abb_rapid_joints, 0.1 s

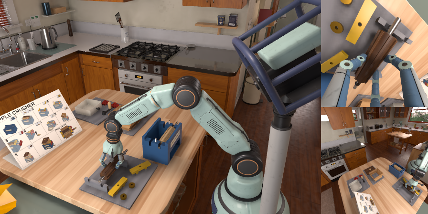R joints 1 31 89 -3 45 15, 589 -23 1015, 17 -4 -98, 95 -25 18, 46, tips 0 -30 153, 25 19 150, -26 19 150. Torso joints 306. Base. Camera 194 823 1845, 15 -85 -50, -99 -17 -1
MoveAbsJ [1.4,31.2,88.6,-2.9,44.6,15.2], vmax, fine, tool0;
g_MoveTo 45.8;
Set_thumb [0.0,-29.5,152.6];
Set_index [25.1,18.6,150.0];
Set_middle [-25.7,19.0,149.8];
Set_torso [306.5];
Set_base [0.0,0.0,0.0];

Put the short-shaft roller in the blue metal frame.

MoveAbsJ [3.0,26.0,88.0,-1.9,50.1,12.8], vmax, fine, tool0;
g_MoveTo 31.0;
Set_thumb [0.0,-10.0,147.1];
Set_index [17.3,5.8,146.7];
Set_middle [-19.6,9.1,147.5];
Set_base [-0.1,0.1,0.0];
